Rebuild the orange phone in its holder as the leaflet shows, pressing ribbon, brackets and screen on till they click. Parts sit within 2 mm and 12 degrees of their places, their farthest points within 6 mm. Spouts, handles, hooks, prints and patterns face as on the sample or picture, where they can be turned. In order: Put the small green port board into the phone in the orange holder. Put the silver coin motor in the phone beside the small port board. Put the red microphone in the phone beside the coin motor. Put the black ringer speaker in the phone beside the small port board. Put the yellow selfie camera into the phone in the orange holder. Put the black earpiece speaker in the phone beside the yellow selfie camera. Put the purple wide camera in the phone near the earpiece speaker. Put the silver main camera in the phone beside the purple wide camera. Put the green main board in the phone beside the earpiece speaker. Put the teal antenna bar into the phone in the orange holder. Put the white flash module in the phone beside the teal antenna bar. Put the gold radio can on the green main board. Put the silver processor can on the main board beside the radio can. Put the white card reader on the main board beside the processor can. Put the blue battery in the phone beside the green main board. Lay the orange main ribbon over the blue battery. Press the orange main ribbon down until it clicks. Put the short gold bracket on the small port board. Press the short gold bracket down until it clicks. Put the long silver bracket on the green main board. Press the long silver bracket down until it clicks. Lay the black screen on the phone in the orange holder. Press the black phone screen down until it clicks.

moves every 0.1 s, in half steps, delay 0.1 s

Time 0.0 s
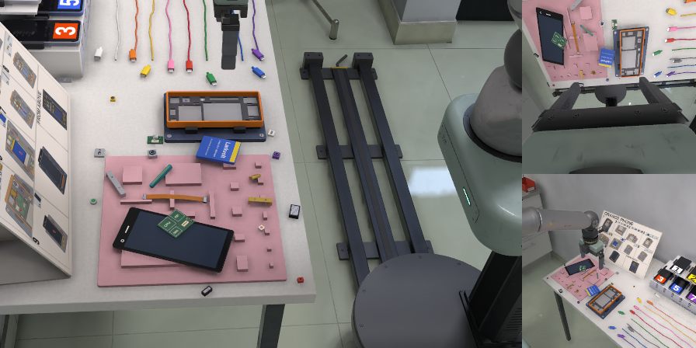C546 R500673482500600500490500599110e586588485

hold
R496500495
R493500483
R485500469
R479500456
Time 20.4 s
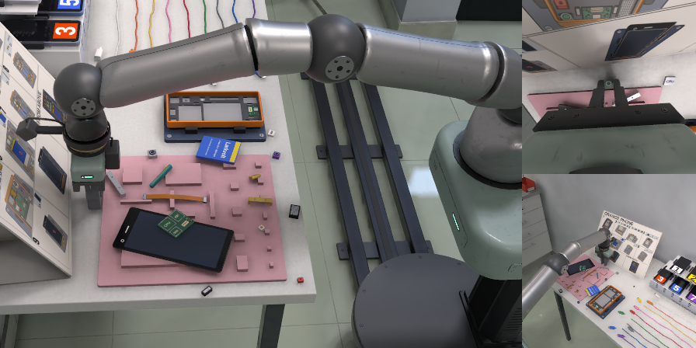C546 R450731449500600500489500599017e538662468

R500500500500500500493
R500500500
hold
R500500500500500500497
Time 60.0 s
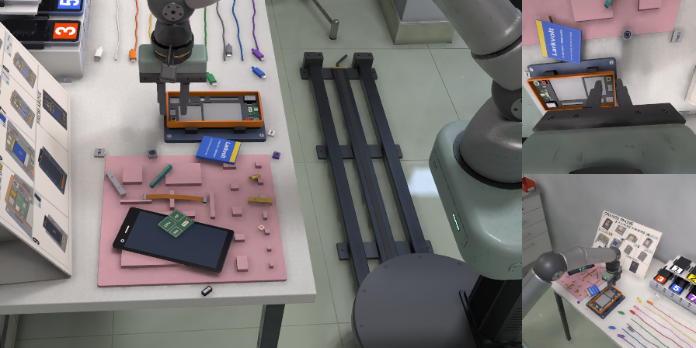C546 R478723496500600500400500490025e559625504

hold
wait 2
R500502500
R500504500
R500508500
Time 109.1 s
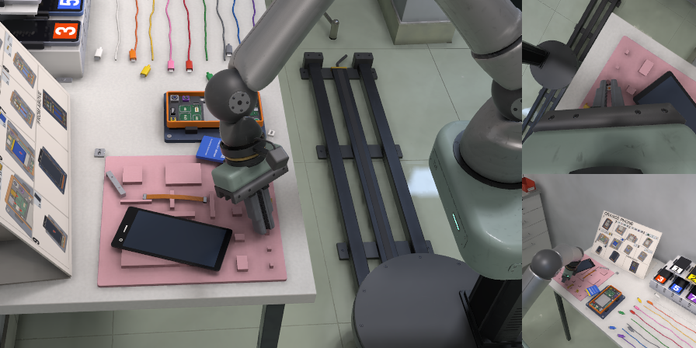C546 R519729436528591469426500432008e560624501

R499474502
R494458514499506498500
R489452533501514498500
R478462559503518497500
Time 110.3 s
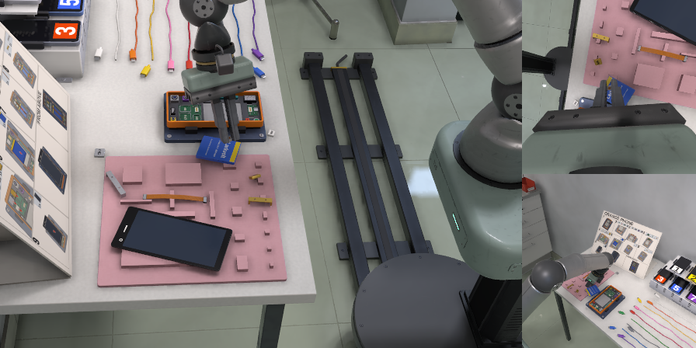C546 R503718478523590463407509465008e568621515

R463502594501524496500
R464504590500522494500
R468508581502520493500
R474514566503516495500
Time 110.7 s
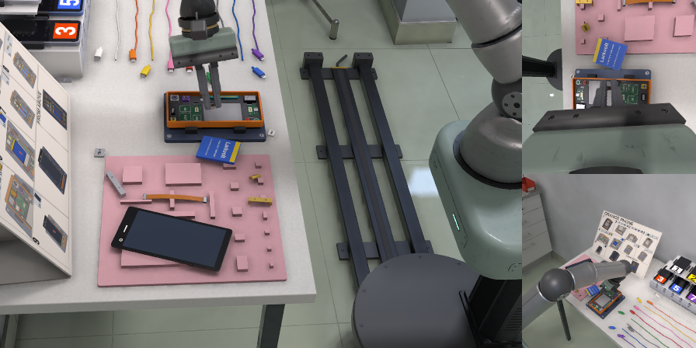C546 R495719498520590460403514482008e565627523

R479514554501512498500
R484512538500508500500
R492508523500504500500
R497504509
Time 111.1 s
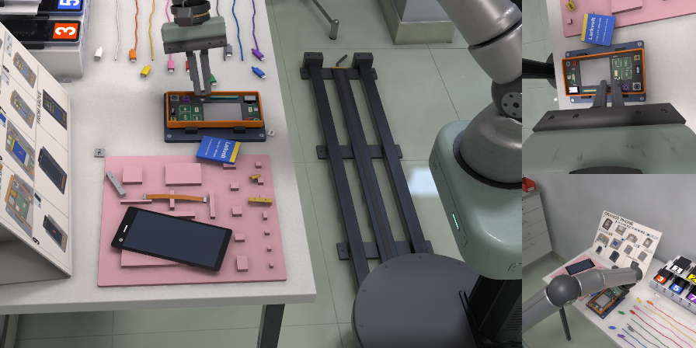C546 R491721509518589459402516490008e563632527

hold
hold
hold
R499508498
R499514498
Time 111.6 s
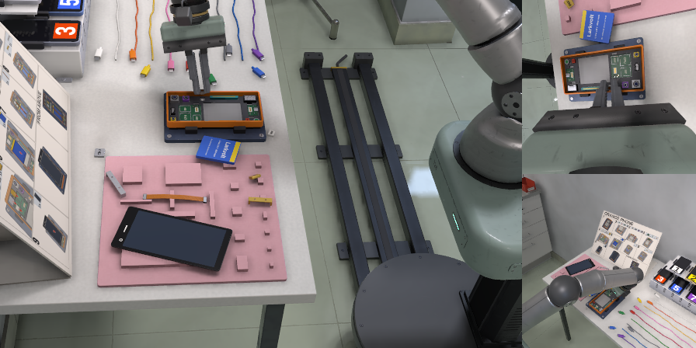C546 R490722509518589459402516490008e562633528

R500514500
R500510500
R500506500
R500504500
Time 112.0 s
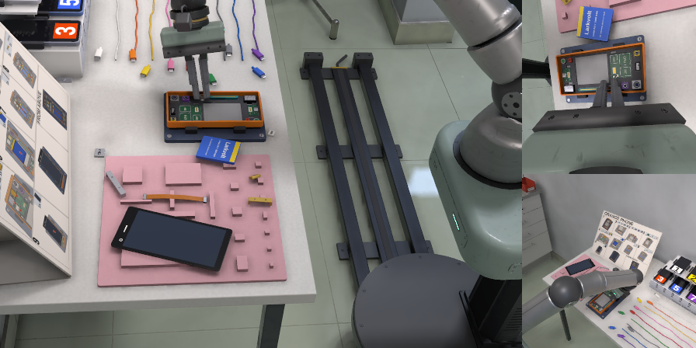C546 R490725509518589459402516490008e561634528

hold
R500502500
hold
hold
R500500500500500500503
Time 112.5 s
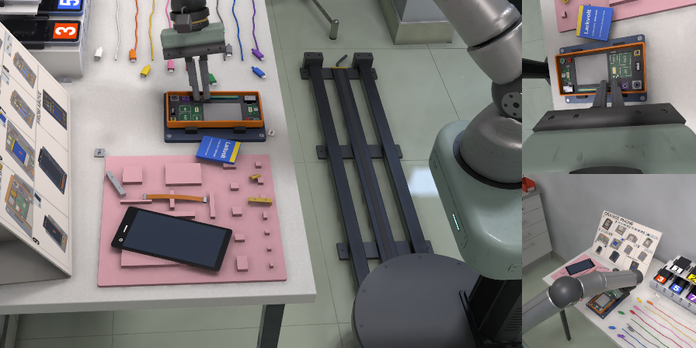C546 R490725509518589459402516490008e561634528

hold
hold
hold
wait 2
R498488501
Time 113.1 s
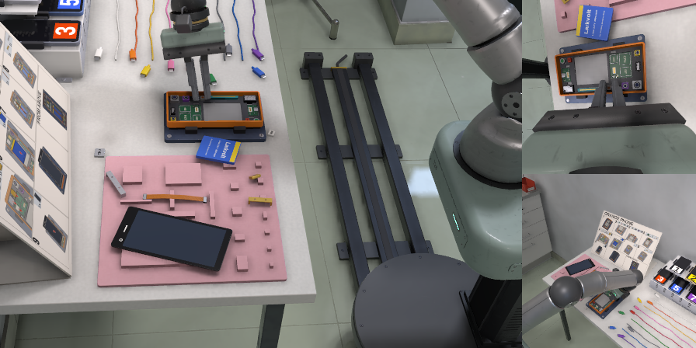C546 R490725509518589459402516490011e561634528

R499476496
R509470481501496502500
R522472460499490504513
R534480440495486506500
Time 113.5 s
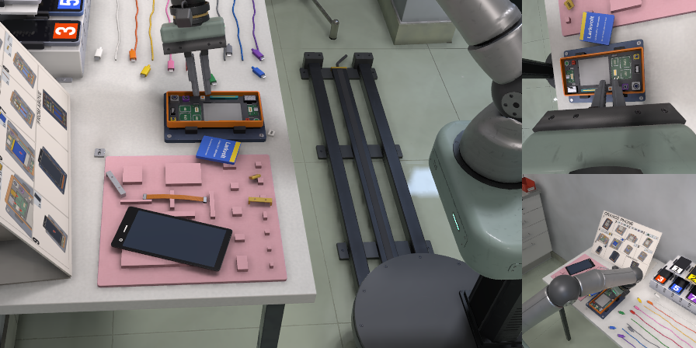C546 R491721507518590460402515489011e563632527

R543490427495482506500
R545496420495480506500
R546498417495480506500
R547500419496482507500
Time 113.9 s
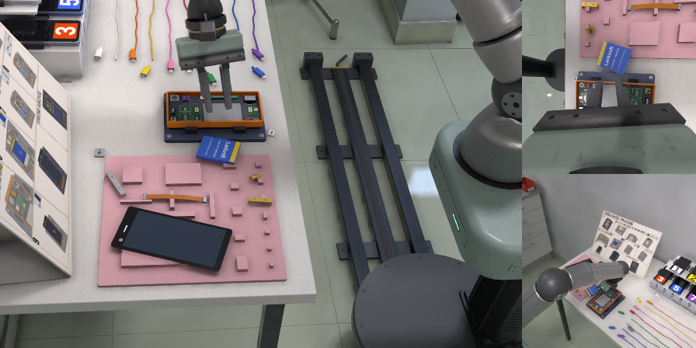C546 R500718492519589459403510476024e568624522

R548500417494482508500
R546504422493482506500
R538512432495484506500
R528522448497486503500
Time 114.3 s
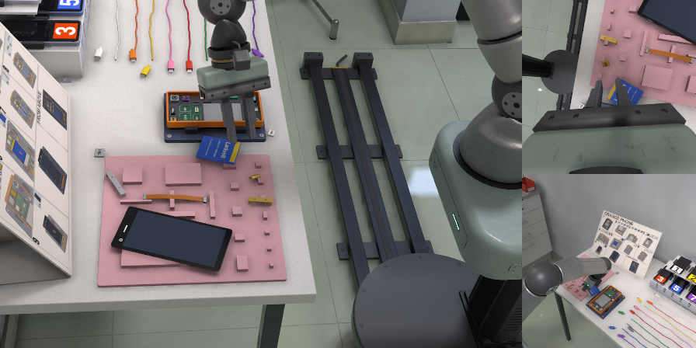C546 R510718474520589459407504462024e572618517

R519528465497488503500
R509528483
R505520494499496502500
R502512499
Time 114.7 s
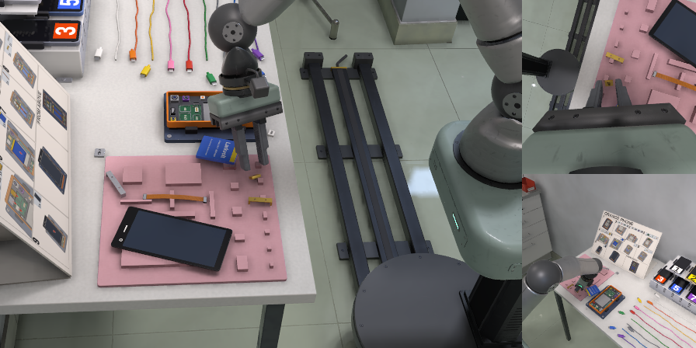C546 R515724465521588459411500454024e571619516

hold
hold
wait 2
R500506500
R501514502
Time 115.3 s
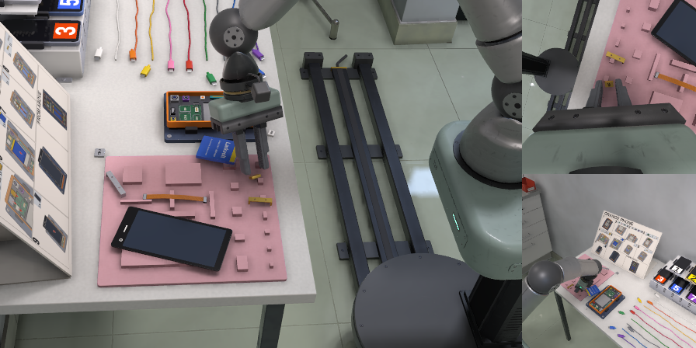C546 R515725465521588459411499454024e570619517

R501514502
R500510500
R500506500
R500506500
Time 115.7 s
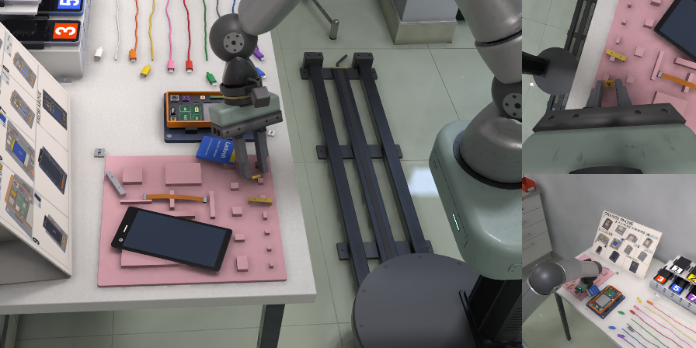C546 R515728465521588459411500453024e569621517

hold
R500500500500500500492
hold
R500500500500500500497
